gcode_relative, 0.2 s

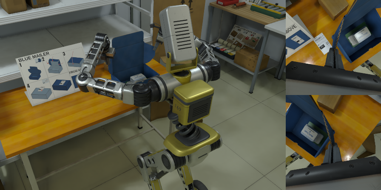R 549 -184 969, 27 28 -92, 76 -65 2, 2. L 533 172 968, 30 -26 -92, -70 -72 -2, 2. Base. Camera -880 776 1792, 70 -42 -57, -52 -86 0

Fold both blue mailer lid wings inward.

T1 G91 G1 X-11.5 Y10.4 Z-0.9 A0.1 B0.3 C-11.1 S4.0
T2 G91 G1 X-10.0 Y-12.3 Z-1.1 A-0.2 B0.6 C11.2 S4.0
